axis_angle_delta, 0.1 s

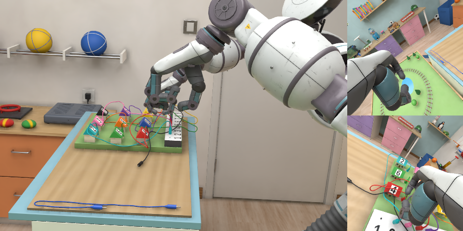R 641 -368 151, 0 1 -100, 100 -8 0, 7, tips 24 39 133, 26 78 135, 9 55 93. L 523 457 406, 0 0 -100, -100 0 0, 7, tips 24 -38 133, 26 -78 135, 8 -54 93. Base. Camera 446 1442 688, 7 -96 -28, -99 -9 5

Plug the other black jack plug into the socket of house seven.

right position: 0.6 5.4 -0.3; rotation: 0.89 -0.13 -0.45 10.1; gripper: 0.8; thumb: 0.0 0.0 0.0; index: 0.0 0.0 0.0; middle: 0.0 0.0 0.0
left position: 0.0 0.0 0.0; gripper: 0.8; thumb: 0.0 0.0 0.0; index: 0.0 0.0 0.0; middle: 0.0 0.0 0.0
base: 0.0 0.0 0.0
